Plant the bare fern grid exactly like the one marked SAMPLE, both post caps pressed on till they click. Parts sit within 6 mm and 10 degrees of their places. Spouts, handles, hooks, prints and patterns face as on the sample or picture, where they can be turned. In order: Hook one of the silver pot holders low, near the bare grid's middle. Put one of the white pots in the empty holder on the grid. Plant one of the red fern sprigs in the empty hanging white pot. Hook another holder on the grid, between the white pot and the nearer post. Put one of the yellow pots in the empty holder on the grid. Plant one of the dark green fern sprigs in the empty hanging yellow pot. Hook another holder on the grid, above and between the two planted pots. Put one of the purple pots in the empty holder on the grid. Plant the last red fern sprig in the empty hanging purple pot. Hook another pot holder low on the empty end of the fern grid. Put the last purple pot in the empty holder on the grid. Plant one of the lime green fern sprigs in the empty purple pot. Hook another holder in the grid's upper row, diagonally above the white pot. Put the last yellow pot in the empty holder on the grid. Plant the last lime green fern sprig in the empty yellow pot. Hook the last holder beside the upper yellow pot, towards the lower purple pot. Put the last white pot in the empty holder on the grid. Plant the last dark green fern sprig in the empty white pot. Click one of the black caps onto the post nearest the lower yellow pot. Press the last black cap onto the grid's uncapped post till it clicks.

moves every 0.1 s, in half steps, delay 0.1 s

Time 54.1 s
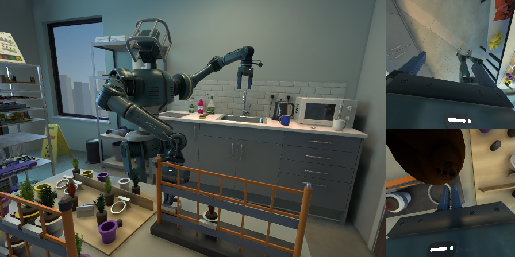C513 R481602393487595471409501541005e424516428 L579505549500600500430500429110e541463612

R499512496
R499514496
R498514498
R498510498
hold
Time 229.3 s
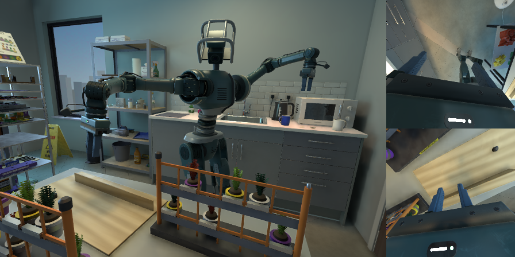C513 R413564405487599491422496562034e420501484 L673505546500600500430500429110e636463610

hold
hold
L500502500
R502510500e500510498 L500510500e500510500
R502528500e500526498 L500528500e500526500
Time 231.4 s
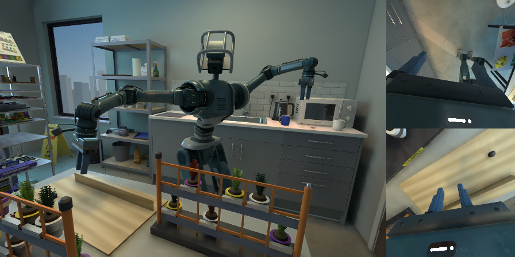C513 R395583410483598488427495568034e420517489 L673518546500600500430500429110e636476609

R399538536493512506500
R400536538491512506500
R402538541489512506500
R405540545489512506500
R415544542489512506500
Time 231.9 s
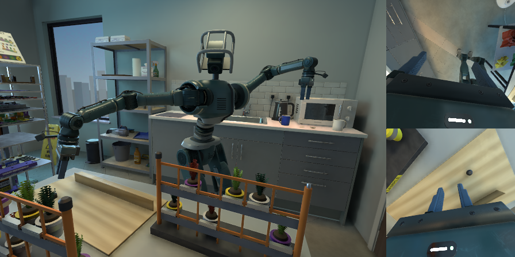C513 R368594421477596483436498577034e420524493 L673518546500600500430500429110e636476609

R428546538489510506500
R451544529493506506500
R473540516496504503500
R489526506
hold
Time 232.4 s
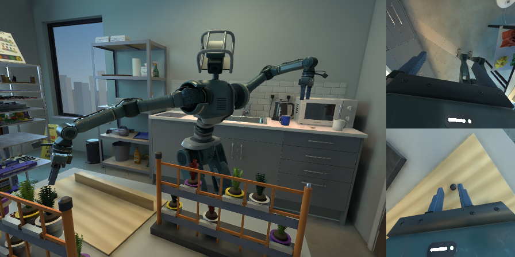C513 R356605428473594479440501580034e421533492 L673518546500600500430500429110e636476609

R500500500
hold
hold
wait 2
R500524502
R500548502
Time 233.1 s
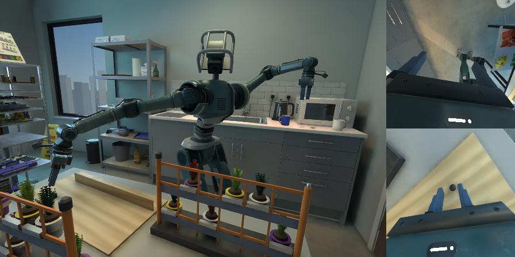C513 R356605428472594479440500580034e421533492 L673518546500600500430500429110e636476609

R500558502
R502556502
R500544502
R500528500
R500512500
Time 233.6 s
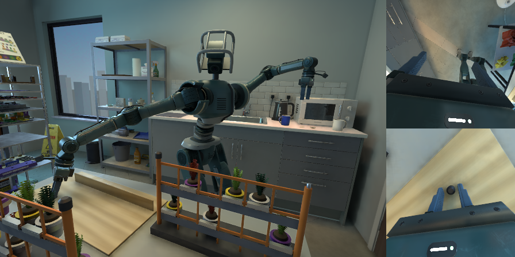C513 R356619429472594479440501580034e424541488 L673518546500600500430500429110e636476609

hold
hold
R500500502500500500466
hold
hold
hold
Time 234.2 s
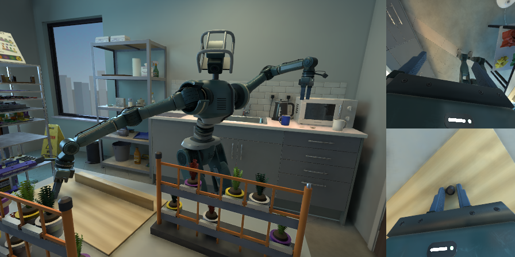C513 R356620429472594479440500580024e424542487 L673518546500600500430500429110e636476609

hold
hold
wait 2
R500478500
R503458495502498500500
R521454483502496498500
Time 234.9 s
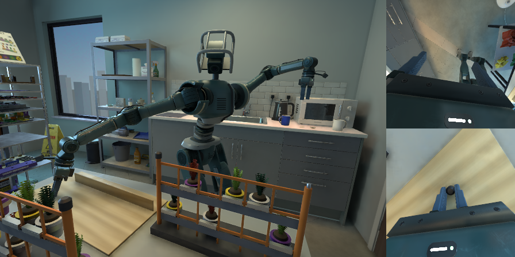C513 R356616428472594479440500580020e423540489 L673518546500600500430500429110e636476609

R542456465503492495500
R563456450505488495500
R583454439505486493500
R593452437502484491500
R596454441500482492500
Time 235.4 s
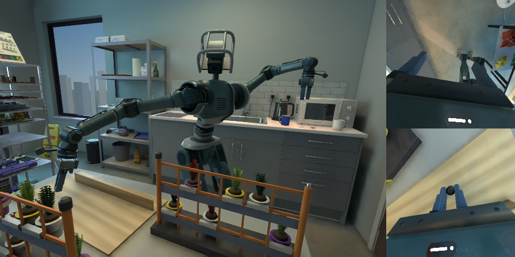C513 R372604416479596480432501574020e421532490 L673518546500600500430500429110e636476609

R598454442501484494500
R599454444501484494500
R601456446501482494500
R601456448499482494500
R601456448499484494500
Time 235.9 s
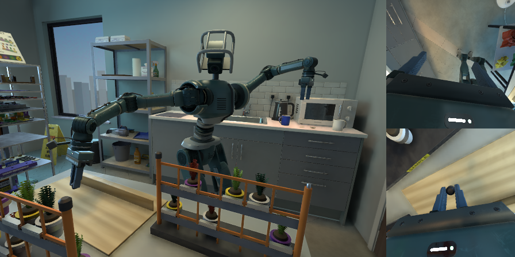C513 R400591401488597477421504562020e420525486 L673518546500600500430500429110e636476609

R602456450499484494500
R602456450497484495500e508496461
R602456450497484496500e510496461
R602456450497482496500e513492454
R604458451497482496500e516494450
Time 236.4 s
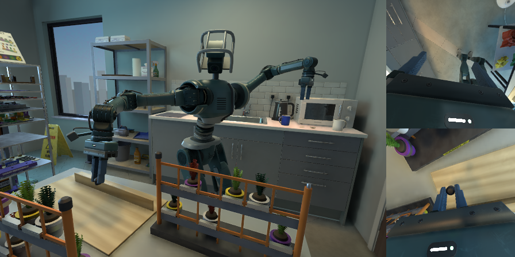C513 R431578385496596473412509547020e423522474 L673518546500600500430500429110e636476610

R604460451497482496500e521496444
R605462453497482496500
R607462453495482497500
R609466456495482497500
R612470458493482497500
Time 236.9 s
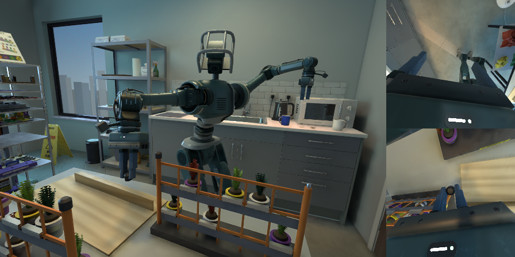C513 R457568373503595470406513532020e428520461 L673518546500600500430500429110e636476609

R612474460494482499500
R613474462494480499500
R613476464494480501500
R613478466494480501500
R613480466494480501500
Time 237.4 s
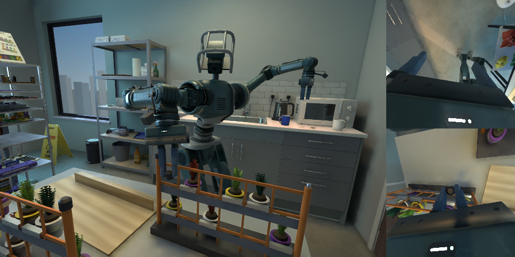C513 R492560362509594466402514512020e444517441 L673518546500600500430500429110e636476609

R616480467493480504500
R617480471495480503500e575486449
R615478474495480505500e582482452
R615476476495480505500e589480455
R616478478497482507500
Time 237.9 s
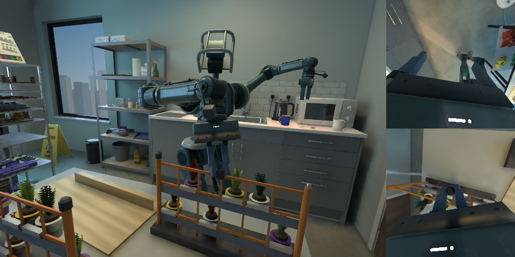C513 R524554354512593464401510492020e466513427 L673518546500600500430500429110e636476610

R616478480499480506500
R617480483500480508500
R616482486498482509500
R610486489498482509500
R600492489499482506500
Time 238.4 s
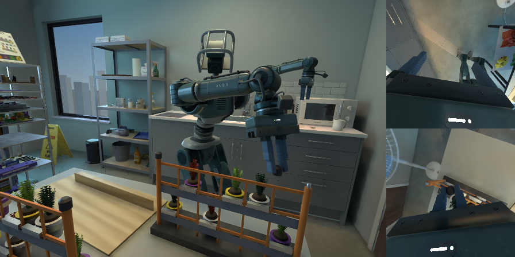C513 R553549350511593466403503476020e491510421 L673518546500600500430500429110e636475610

R576500490499486504500
R549504490499492504500
R523504493
hold
hold
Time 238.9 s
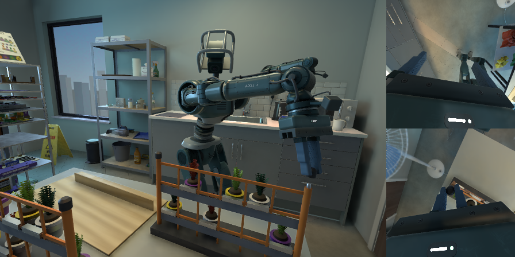C513 R568549348510594467405499468020e515509423 L673518546500600500430500429110e636475610

hold
hold
hold
hold
R497514496502500498500
R497528495
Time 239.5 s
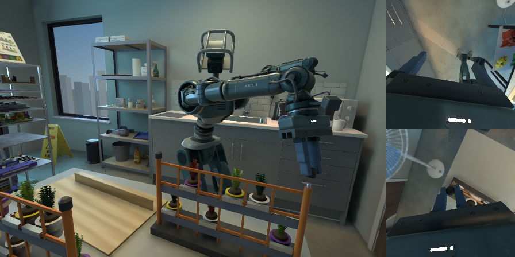C513 R568550347511594467405500468020e515509423 L673518546500600500430500429110e636475610

R497528496
R500522498
R500520500
R500520500
hold
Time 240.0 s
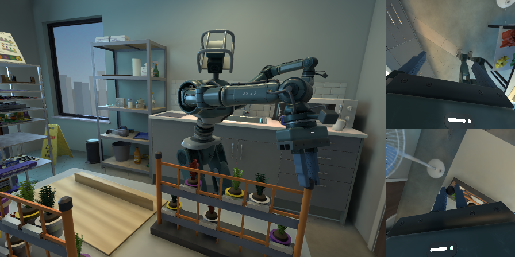C513 R568556347512594467405500468020e513512422 L673518547500600500430500429110e636475610

R500514498
hold
hold
R500518498
R500524498
R502528498
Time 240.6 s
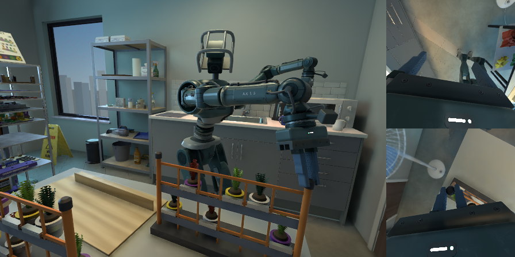C513 R568556347512593466405501468020e514512422 L673518547500600500430500429110e636475610

R501532496e507504503
R500532498
R500528498
hold
hold
R500518498
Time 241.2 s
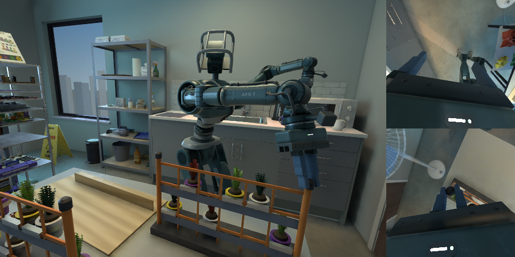C513 R568557347512593466405501468020e513512422 L673518547500600500430500429110e636476610

R500510498
R500504500
R500498500
hold
hold
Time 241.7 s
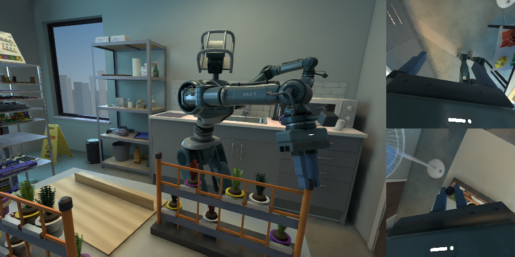C513 R568557347512594467405500468020e514512423 L673518546500600500430500429110e636476610

R500496500
hold
hold
R500500500
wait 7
R500500500500500500514
hold
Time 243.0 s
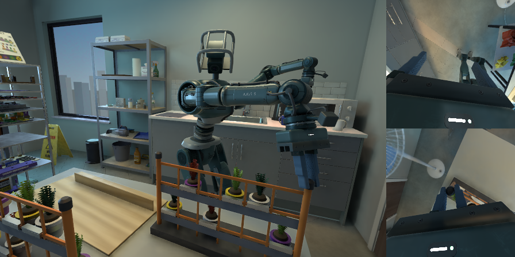C513 R568557347512594467405500468020e514512423 L673518546500600500430500429110e636476610

hold
hold
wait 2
R500478500500500500540
R498456502500500500540
R499452513500500500540
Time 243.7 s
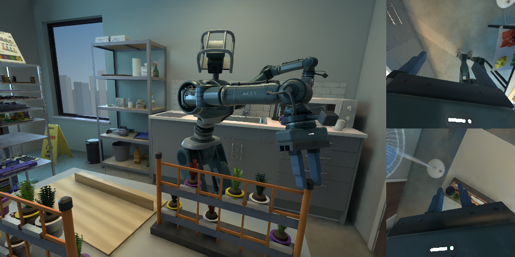C513 R568553347512594467405501468043e514510423 L673518546500600500430500429110e636476610

R499462525
R496470548502500502500
R495476573505500503500
R493480591
R492484598504500501500e434488500
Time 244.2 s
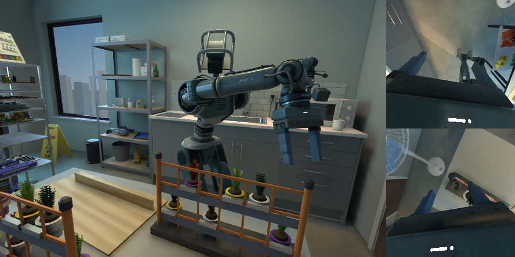C513 R567545357511594468405500468079e504507422 L673518546500600500430500429110e636476610

R493484591504500501500e451486502
R496482577505500503500e470492502
R497478552
R498476529
R501486512
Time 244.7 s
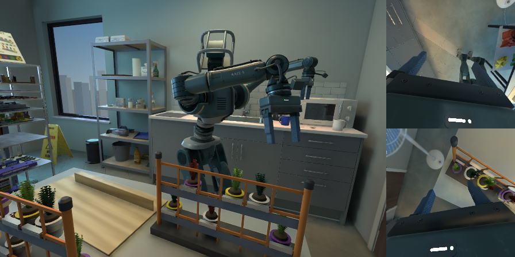C513 R565539379509595470405499468079e492504422 L673518546500600500430500429110e636475610

hold
R500500500502500500500
hold
hold
hold
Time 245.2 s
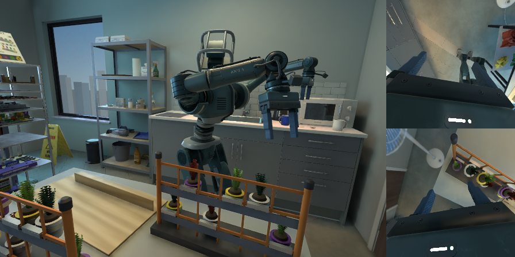C513 R565537380510595471405500468079e492504422 L673518546500600500430500429110e636475610

hold
hold
hold
hold
hold
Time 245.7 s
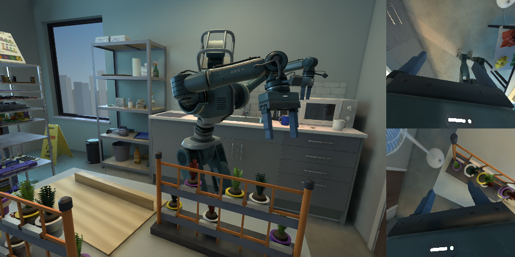C513 R565537380510595471405500468079e492504422 L673518546500600500430500429110e636475610

hold
hold
hold
hold
hold
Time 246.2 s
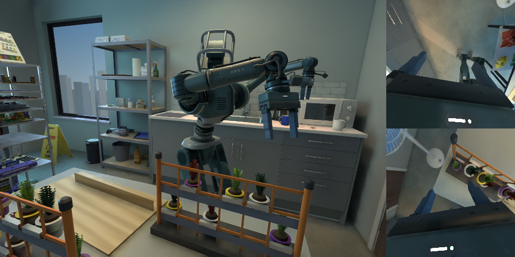C513 R565537380510595471405500468079e492504422 L673518546500600500430500429110e636475610

done
